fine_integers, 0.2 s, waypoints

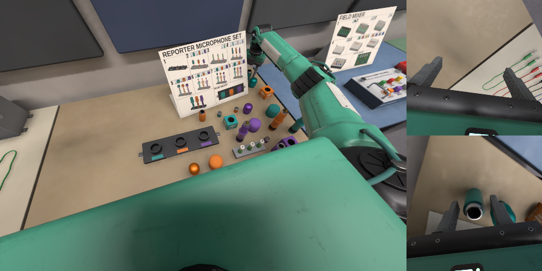R 744 -506 43, -1 0 -100, -77 -64 0, 55. L 448 459 299, -1 0 -100, -60 80 1, 110. Base. Camera 119 -20 566, 48 -15 -86, -30 -95 0
74445,-50640,4310,28451,-13243,-65,5519,44769,45915,29857,9986,-29680,-101,11000,0,0,0

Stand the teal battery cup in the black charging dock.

74442,-50682,4312,28453,-13243,-59,2606,44771,45906,29860,9986,-29680,-101,11000,3,-10,0
